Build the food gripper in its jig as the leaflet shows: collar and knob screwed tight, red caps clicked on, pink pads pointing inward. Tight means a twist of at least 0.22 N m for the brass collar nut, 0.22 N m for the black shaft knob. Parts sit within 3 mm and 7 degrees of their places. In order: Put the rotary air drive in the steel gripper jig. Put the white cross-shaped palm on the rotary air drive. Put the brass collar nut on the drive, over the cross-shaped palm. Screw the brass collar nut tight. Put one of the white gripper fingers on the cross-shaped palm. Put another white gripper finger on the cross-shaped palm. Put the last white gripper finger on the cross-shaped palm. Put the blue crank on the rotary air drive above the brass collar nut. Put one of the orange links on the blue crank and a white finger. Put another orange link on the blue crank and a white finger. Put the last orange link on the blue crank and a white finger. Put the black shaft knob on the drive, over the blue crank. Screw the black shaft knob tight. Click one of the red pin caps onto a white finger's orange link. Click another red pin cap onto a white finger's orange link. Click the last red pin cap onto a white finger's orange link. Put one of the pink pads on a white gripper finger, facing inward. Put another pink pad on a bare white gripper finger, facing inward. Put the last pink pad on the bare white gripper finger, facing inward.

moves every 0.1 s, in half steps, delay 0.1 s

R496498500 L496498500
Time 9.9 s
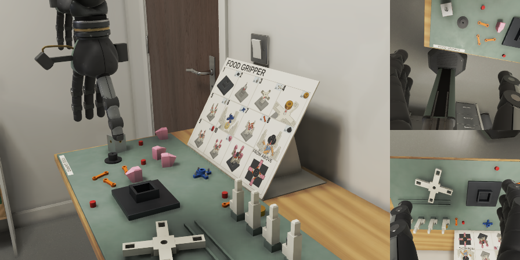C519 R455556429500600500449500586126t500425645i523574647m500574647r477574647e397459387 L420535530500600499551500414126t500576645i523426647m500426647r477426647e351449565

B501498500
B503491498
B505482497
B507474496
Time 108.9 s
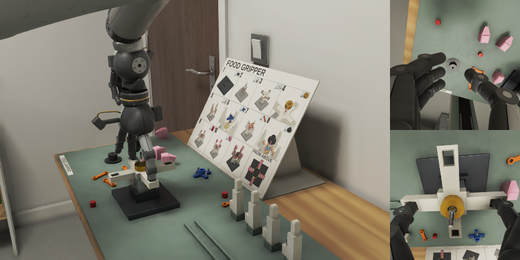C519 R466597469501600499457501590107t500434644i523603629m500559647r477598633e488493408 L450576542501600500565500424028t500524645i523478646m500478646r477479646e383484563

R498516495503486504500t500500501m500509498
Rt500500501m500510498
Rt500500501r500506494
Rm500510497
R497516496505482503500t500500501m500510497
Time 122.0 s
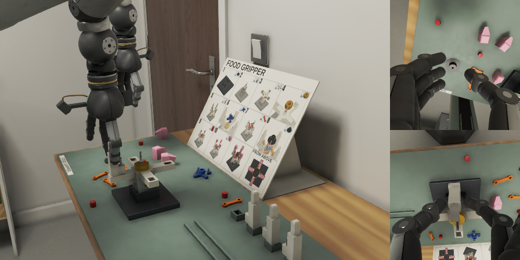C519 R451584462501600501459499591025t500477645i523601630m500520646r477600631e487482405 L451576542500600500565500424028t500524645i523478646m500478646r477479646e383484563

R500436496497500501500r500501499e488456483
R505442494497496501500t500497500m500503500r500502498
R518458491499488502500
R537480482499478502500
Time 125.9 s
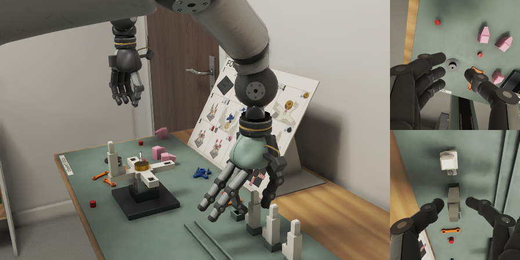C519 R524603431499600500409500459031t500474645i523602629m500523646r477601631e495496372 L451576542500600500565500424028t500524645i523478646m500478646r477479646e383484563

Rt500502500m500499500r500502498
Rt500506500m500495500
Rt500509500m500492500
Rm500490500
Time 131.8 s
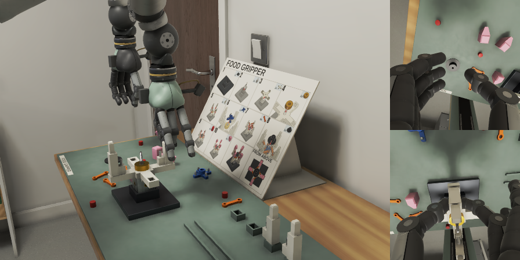C519 R481586476500600495542496409011t500485644i523581644m500514646r477578645e482478413 L450576542500600500565500424028t500524645i523478646m500478646r477479646e383484563

Rt500518492m500472485
Rt500506498m500490497
Rt500499500m500500501
Rm500501500
Rt500499500
Rm500500499
Rt500497499m500502499
Rt500496500m500503500
Rm500504500
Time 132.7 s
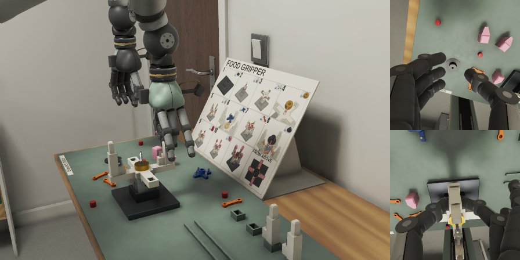C519 R481586476500600495542496409017t500482644i523581644m500517646r477578645e482478413 L451576542500600500565500424028t500524645i523478646m500478646r477479646e383484563

Ri500506497m500502500r500507496
Rt500498500i500512492m500502500r500514492
Ri500512492r500517490
Ri500511493m500501501r500513491
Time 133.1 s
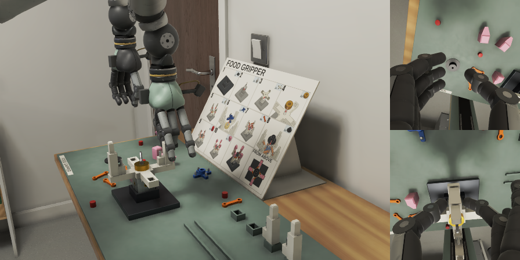C519 R481586476500600495542496409023t500479644i523586642m500520646r477584642e482478413 L451576542500600500565500424028t500524645i523478646m500478646r477479646e383484563

Rt500499501i500511491r500512491
Ri500509493
R499494497r500506495
R499476497
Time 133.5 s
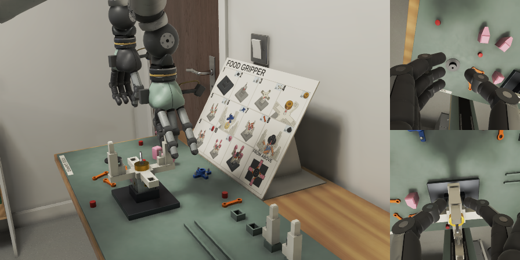C519 R481586476500600495542496409025t500478645i523599632m500521647r477600632e482478413 L451576542500600500565500424028t500524645i523478646m500478646r477479646e383484563

R499454497i500501499
R499438497r500501499
R499436493e485460489
R509446486503508499500
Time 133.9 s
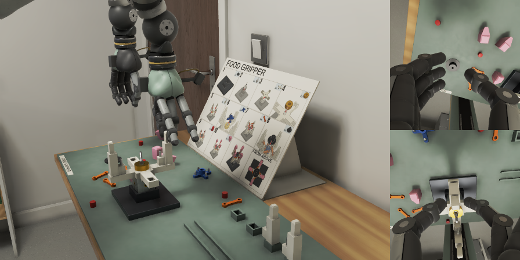C519 R481578476500600495542496409026t500478645i523602630m500521647r477602629e480474411 L451576542500600500565500424028t500524645i523478646m500478646r477479646e383484563

R517466477504516500500t500499500m500501500
R529486461506526501500t500497500m500503500
R544502448506538501500
R558518432504550500500
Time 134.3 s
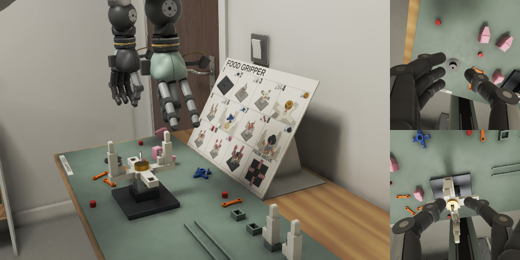C519 R484570471500600498531498405027t500477645i523602629m500521647r477602629e481469403 L450576542500600500565500424028t500524645i523478646m500478646r477479646e383484563

R569524420502560501500
R572528412500566500500
R574530413500566500500
R575532411500568500500e516530433
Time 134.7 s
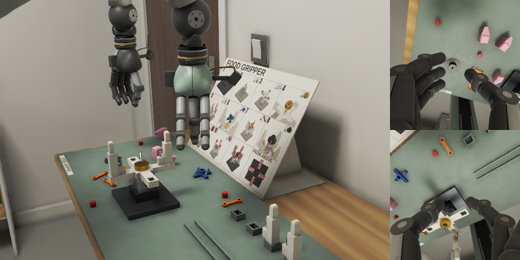C519 R499575455500600500488500401031t500475645i523602629m500524647r477602629e488475387 L451576542500600500565500424028t500524645i523478646m500478646r477479646e383484564

R573530415499566497500e510524441
R574528413498566499500
R575530411500566500500
R573530415500566500500
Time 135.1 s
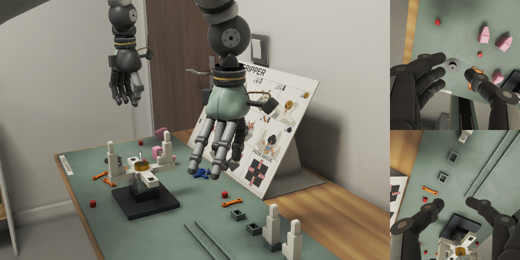C519 R515582436499600500441500420031t500475645i523602629m500524647r477602629e491481372 L451576542500600500565500424028t500524645i523478646m500478646r477479646e383484564

R566528421498562499500
R550524440499546497500
R532520460501530498500
R513508482500514500500
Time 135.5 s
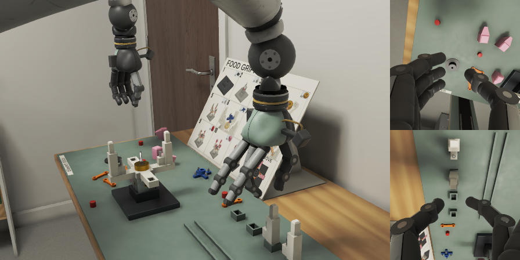C519 R530589419499600500412500453031t500475645i523602629m500524647r477602629e492488362 L451576542500600500565500424028t500524645i523478646m500478646r477479646e383484564

hold
R497498501
hold
hold
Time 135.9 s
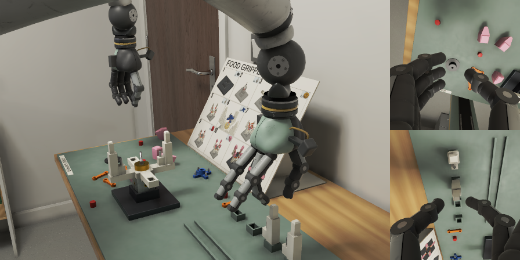C519 R532590417499600500409499459031t500475645i523602629m500524647r477602629e492489361 L451576542500600500565500424028t500524645i523478646m500478646r477479646e383484564

hold
R497498501
hold
hold
hold
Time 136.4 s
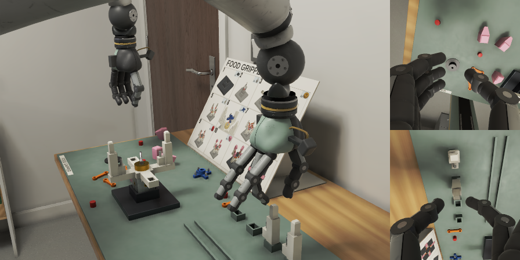C519 R532590417499600500409499459031t500475645i523602629m500524647r477602629e492489362 L451576542500600500565500424028t500524645i523478646m500478646r477479646e383484564

R495518497501498498500
R490538498501496498500
R491544496500496500500
R496538498
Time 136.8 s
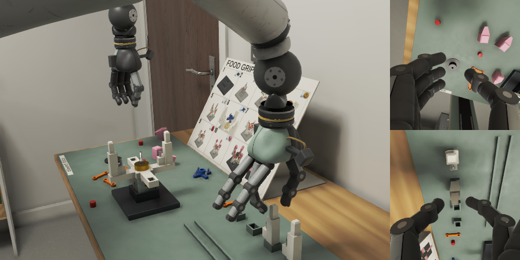C519 R531595417500600500410500457031t500475645i523602629m500524647r477602629e492492361 L451576542500600500565500424028t500524645i523478646m500478646r477479646e383484564

R498534499e506530505
R498530499e505530503
R498518499
hold
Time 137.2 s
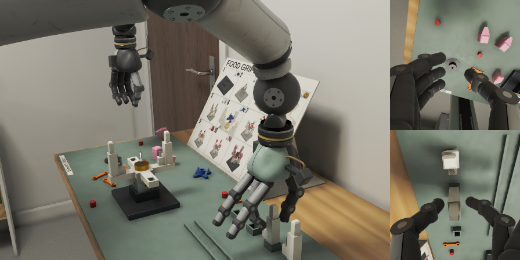C519 R531603417500600500410500457031t500475645i523602629m500524647r477602629e494497362 L451576542500600500565500424028t500524645i523478646m500478646r477479646e383484564

hold
Rt500503500m500498500
Rt500506500m500494500
Rt500510500m500491500
Rt500506500m500494500
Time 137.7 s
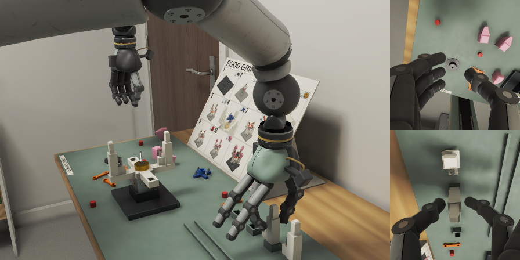C519 R531603417500600500410500457025t500478645i523602629m500521647r477602629e494498362 L451576542500600500565500424028t500524645i523478646m500478646r477479646e383484564

Rt500506500m500494500
Rt500503499m500496499
Rt500512495i500497503m500482492r500497503
Rt500521490i500494505m500470483r500495504
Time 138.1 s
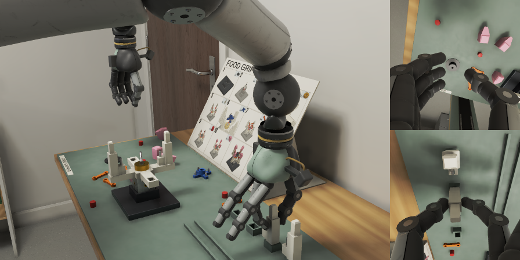C519 R531603417500600500410500457015t500483645i523602629m500516647r477602629e494498362 L451576542500600500565500424028t500524645i523478646m500478646r477479646e383484564

Rt500522488m500467481r500494505
Rt500522489i500494505m500468482r500494505
Rt500523489i500494505m500466481r500494505
Rt500523488i500493505m500465479r500493505
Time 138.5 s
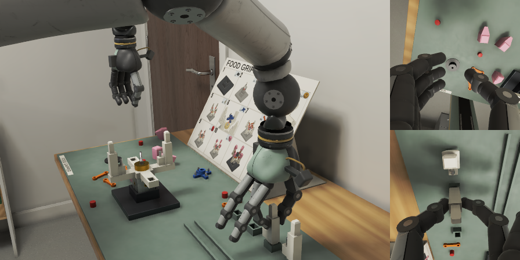C519 R531603417500600500410500457011t500485644i523596635m500514646r477596634e494498362 L451576542500600500565500424028t500524645i523478646m500478646r477479646e383484564

Rm500464479r500493505
R498494499t500524488i500495503r500493504
R496476498i500494503r500493504
R496458498i500494504r500493504
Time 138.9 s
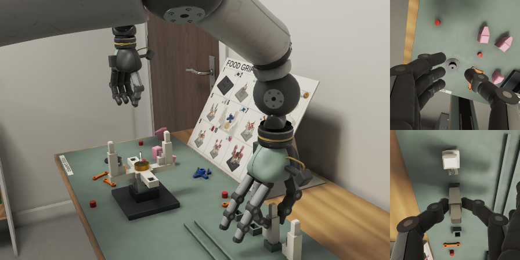C519 R531602417500600500410500457011t500485644i523589640m500514646r477588640e494498362 L451576542500600500565500424028t500524645i523478646m500478646r477479646e383484564

R489454504500498500500i500494504r500493504
R474462512i500494503r500494503
R454468527i500499501
R432472541
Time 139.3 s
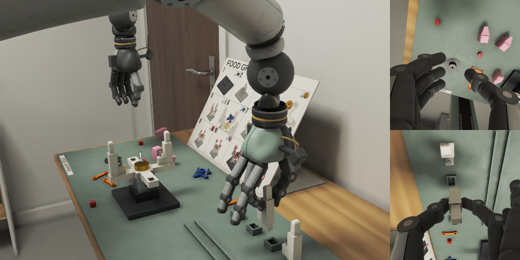C519 R527593419500600500410500456011t500485644i523582644m500514646r477580644e493493360 L451576542500600500565500424028t500524645i523478646m500478646r477479646e383484564

R414472550t500523488i500500499r500498501
R404468559i500503498e501480531
R399466561500502500500e501478540
R399466561i500499500e496462551
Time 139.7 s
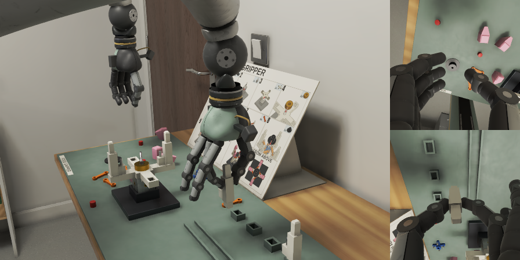C519 R508587431500600500410500456011t500485644i523584643m500514646r477578645e492490363 L451576542500600500565500424028t500524645i523478646m500478646r477479646e383484564

R398466562i500498501e493458561
R399468561e494470564
R399472561i500497501e494482568
R406480555e494488568
